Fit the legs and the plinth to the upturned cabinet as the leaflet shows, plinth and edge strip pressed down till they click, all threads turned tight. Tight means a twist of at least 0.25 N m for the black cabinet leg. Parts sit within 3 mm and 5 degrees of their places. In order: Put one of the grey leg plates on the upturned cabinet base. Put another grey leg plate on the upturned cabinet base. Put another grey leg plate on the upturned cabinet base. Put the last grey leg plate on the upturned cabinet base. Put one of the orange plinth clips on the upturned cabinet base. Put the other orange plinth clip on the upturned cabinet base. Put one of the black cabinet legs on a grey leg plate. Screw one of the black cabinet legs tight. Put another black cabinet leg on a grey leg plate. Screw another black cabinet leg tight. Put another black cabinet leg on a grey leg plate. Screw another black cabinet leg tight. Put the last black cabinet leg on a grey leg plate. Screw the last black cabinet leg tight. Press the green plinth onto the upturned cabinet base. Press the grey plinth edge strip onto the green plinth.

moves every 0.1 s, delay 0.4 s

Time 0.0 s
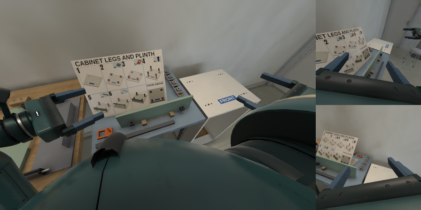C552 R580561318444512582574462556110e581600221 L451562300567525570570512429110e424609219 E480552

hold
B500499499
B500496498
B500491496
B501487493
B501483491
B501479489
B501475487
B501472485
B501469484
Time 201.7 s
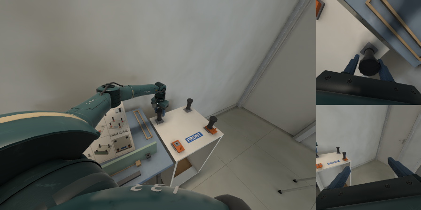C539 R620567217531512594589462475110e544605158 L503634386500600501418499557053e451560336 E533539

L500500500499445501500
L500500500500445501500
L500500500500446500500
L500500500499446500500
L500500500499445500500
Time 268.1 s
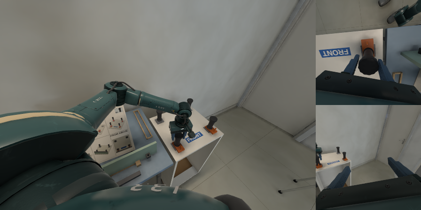C539 R620566217531512594589462475110e544605157 L529634335499600500402499480053e457558336 E533539

hold
L500500500500503500500
L500500500500520500500
L500500500500539499500
L500500500500547499500e502494501
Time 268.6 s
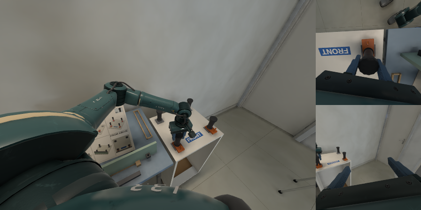C539 R620566217531512594589462475110e544605157 L529634335500600500402500480046e457558336 E533539

L500500500500549499500
L500500500500549499500
L500500500500545499500
L500500500500529499500
L500500500500511499500
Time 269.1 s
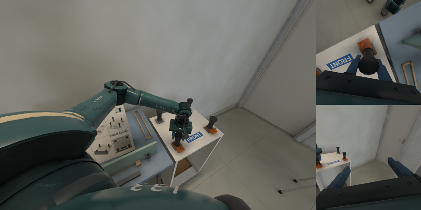C539 R620567217531512594589462475110e544605158 L529635335499600500407499536046e458556337 E533539

hold
L499500500
hold
hold
L499500500500502499517
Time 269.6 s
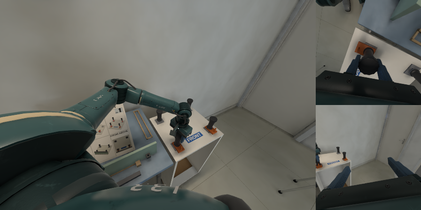C539 R620567217531512594589462475110e544605158 L529635335500600501436499577046e459555337 E533539

hold
hold
hold
hold
hold
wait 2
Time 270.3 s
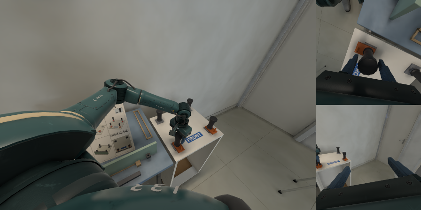C539 R620567217531512594589462475110e544605158 L529635335500600501437500578063e458555337 E533539

L500490500
L500478500
L500468500
L500465500
L500468500
L500474500
L500486499
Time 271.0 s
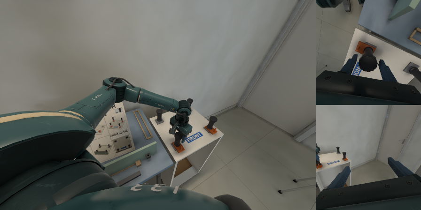C539 R620567217531512594589462475110e544605158 L529628335501600501437500578063e456551338 E533539

L501495500
hold
hold
hold
B501498501
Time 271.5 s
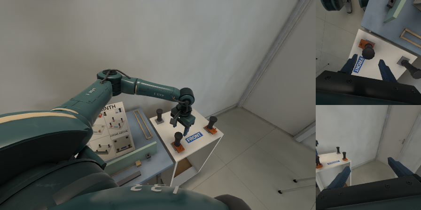C539 R620567217531512594589462475110e544605158 L529616335501600501437500578063e455546338 E533539

B501494504
B502490507
B503486509
B504482512
B504478514
B504475516
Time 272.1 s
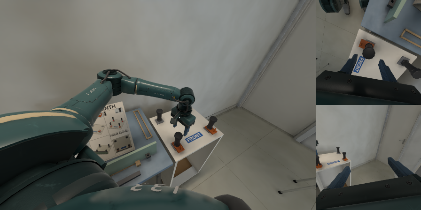C539 R620567217531512594589462475110e545605157 L529616335501600501437500578063e456546338 E533539

B505473518
B506470521
B507467522
B507465524
B507464524
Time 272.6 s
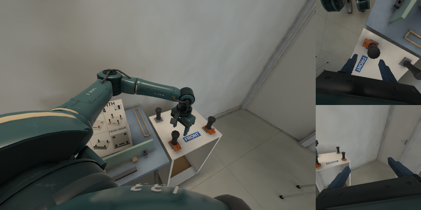C539 R620567217531512594589462475110e546605157 L529616335501600501437500578063e456546337 E533539

B507463525
B508462526
B508462526
B508461526
B507462525
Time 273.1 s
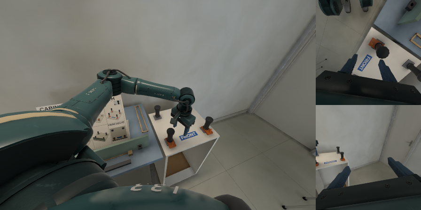C539 R620567217531512594589462475110e547605157 L529616335501600501437500578063e456546337 E533539

B507464524
B507466523
B507467522
B506469521
B505472519
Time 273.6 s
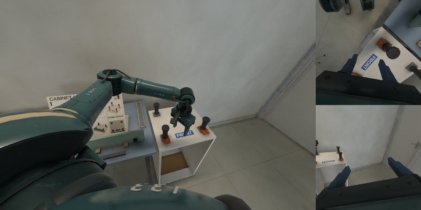C539 R620567217531512594589462475110e546605157 L529616335501600501437500578063e456546337 E533539

B505476516
B504479514
B503483512
B503486509
B502490507
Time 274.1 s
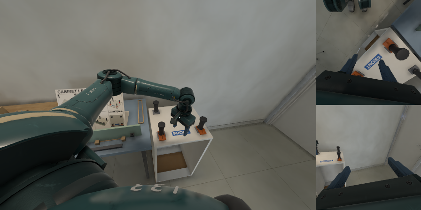C539 R620567217531512594589462475110e546605158 L529616335501600501437500578063e456546338 E533539

B501494504
hold
hold
hold
hold
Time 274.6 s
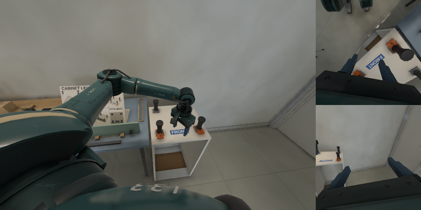C539 R620567217531512594589462475110e544605158 L529616335500600501437500578063e455546338 E533539

L495500501500493500478
L489499502499485501500
L484499502498478501500
L482499502498474501500
L480499503498471502500
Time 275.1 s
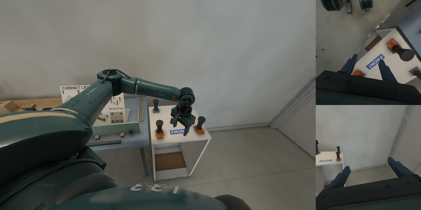C539 R620567217531512594589462475110e544605158 L529616335501600501436500577063e454546338 E533539

L479499503498470502500
L479499503498471501500
L480499502498471500500
L480499503498471500500
L480499503498471501500
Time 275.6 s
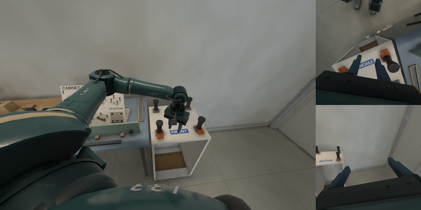C539 R620567217531512594589462475110e544605158 L520615336499600498409500541041e445546337 E533539

L480500503498471500500
L480500502497471500500
L480500503497471500500e478496493
L481499503498471499500
L481499504499470499500
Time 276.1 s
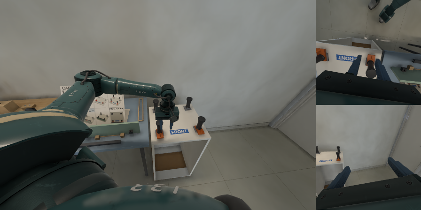C539 R620567217531512594589462475110e544605158 L509614338501600494401500487041e433547335 E533539

L480500503498470499500
L480501504498471499500
L480500504498471499500
L480500504499471499500
L481500504499471498500
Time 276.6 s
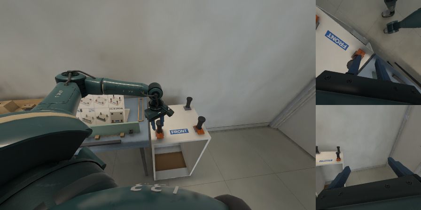C539 R620566217531512594589462475110e544605158 L498614339507600493423500436041e421546330 E533539

L481500504499471498500
L480501504499470498500
L480501504500470498500
L480501505500471498500
L479501505500471499500
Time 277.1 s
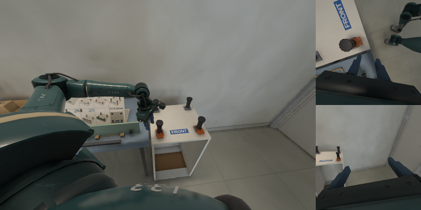C539 R620566217531512594589462475110e544605158 L487614341513599495468500405041e408545322 E533539

L479501505500471499500
L480501504500470498500
L480501504501470498500
L479501505501471498500
L478501505501471498500
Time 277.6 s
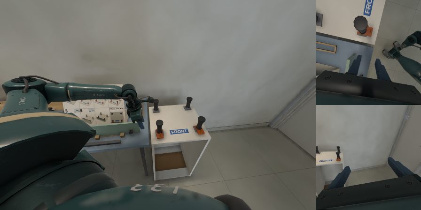C539 R620566217531512594589462475110e544605158 L476615343517598504523500403041e398543313 E533539

L479502505501471499500
L479502505502470499500
L478502504502471499500
L477502504501471499500
L478502504501471500500
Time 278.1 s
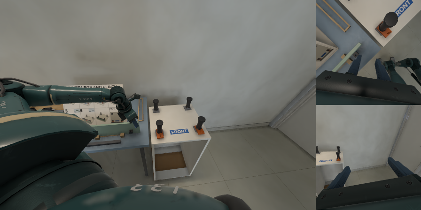C539 R620566217531512594589462475110e544605158 L465615345516598515571500429041e392541304 E533539

L478502504502470500500
Re500500501 L478502504502470500500e496501492
L477502504502470500500
L478502504502471500500
L477503503502470501500
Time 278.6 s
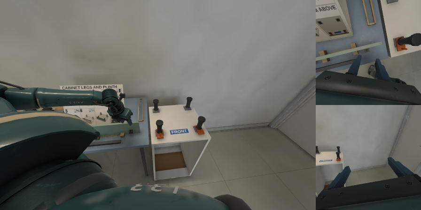C539 R620566217531512594589462475110e544605158 L454616348506597524597500477041e388539299 E533539

L477502503502471501500
L478502502501471501500
L478503502501470501500
L478503502502470501500
L478503502502471501500
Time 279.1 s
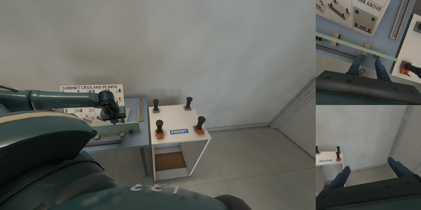C539 R620567217531512594589462475110e544605158 L441618350491596527595500532041e387539296 E533539

L477503501501471502500
L478503501501471502500
L479503501501470502500
L479503501500470502500
L479503500500471502500
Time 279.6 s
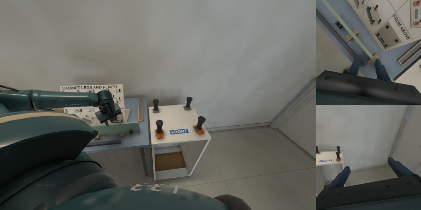C539 R620567217531512594589462475110e544605158 L429619351475595521563500577041e387539297 E533539

L481503500500473502500
L483503500500475501500
L487502500500481501500
L491501500500488501500
L496500500500494501500
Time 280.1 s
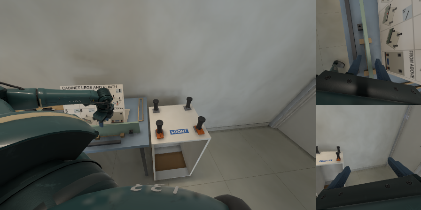C539 R620567217531512594589462475110e544605158 L417621351464593505513500599041e389540300 E533539

hold
hold
hold
hold
hold
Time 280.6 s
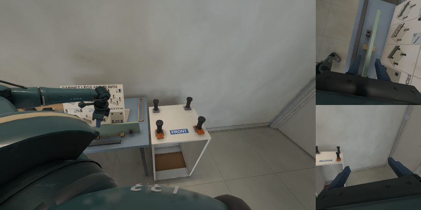C539 R620567217531512594589462475110e544605158 L412621351463593495487500599041e389540301 E533539

hold
L499500500
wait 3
L498510500
L497520501
L497525501
L499524500
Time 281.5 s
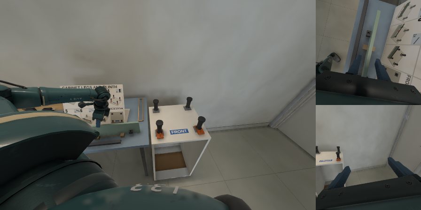C539 R620567217531512594589462475110e544605158 L412621351463593495487500599041e389540301 E533539

L500522500
L500518500
L500511500
hold
hold
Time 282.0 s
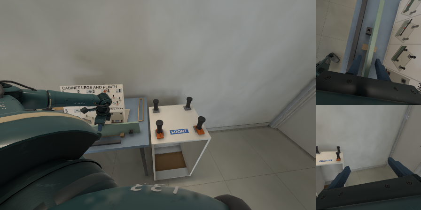C539 R620567217531512594589462475110e544605158 L411633351462593495487500599041e392542305 E533539

hold
L500500500500501500460
hold
hold
hold
hold
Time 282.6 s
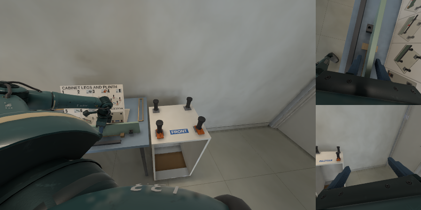C539 R620567217531512594589462475110e544605158 L411636351463593495488500599040e393543306 E533539

hold
hold
hold
L501487500
L503473500500503500500
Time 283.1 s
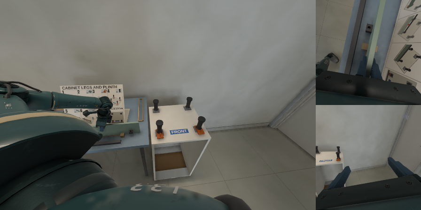C539 R620567217531512594589462475110e544605158 L411636351463593496488500599012e392543305 E533539

L514466500501512499500
L526465499500522499500
L533469498500528500500
L536473498500529500500
L539476496500530500500
L541479496500530500500
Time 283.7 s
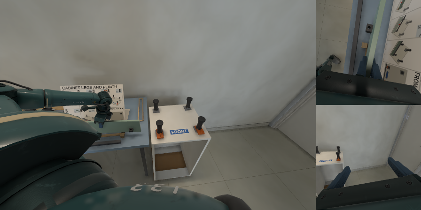C539 R620567217531512594589462475110e544605158 L417623351463593502506500600012e390540301 E533539

L541482496500529500500
L542483496500529499500
L542485495500529499500
L542487494499530500500
L543489494499530500500
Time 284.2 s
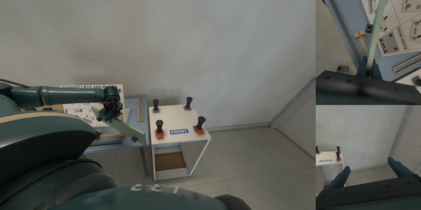C539 R620567217531512594589462475110e544605158 L438611349469592523559500581012e391540303 E533539

L543490494500529499500
L544491494500529499500
L544493494500529500500
L545494493500529500500e519502520
L546496493500530499500
